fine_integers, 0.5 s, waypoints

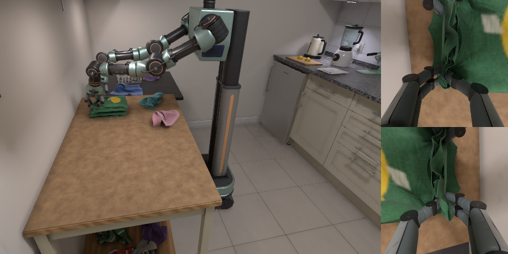R 696 -58 71, 19 23 -95, 98 4 21, 2, tips 0 -10 144, 12 9 146, -12 8 145. L 694 72 71, 20 -23 -95, -98 3 -21, 0, tips 0 8 144, 12 -9 146, -12 -8 145. Base. Camera 373 1306 632, -17 -85 -50, -99 16 5
69575,-5831,7120,-21078,-22539,-4745,183,0,-1024,14432,1152,926,14608,-1152,811,14539,69445,7197,7085,21219,-22407,4804,0,0,842,14358,1151,-933,14596,-1152,-757,14539,0,0,0

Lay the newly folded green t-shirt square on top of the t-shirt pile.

70021,-5883,7234,-21155,-22700,-5222,299,0,-1524,14432,1151,1426,14609,-1151,1513,14640,69997,7156,7293,21284,-22560,5154,341,0,1543,14459,1151,-1535,14597,-1152,-1456,14639,13,-1,1
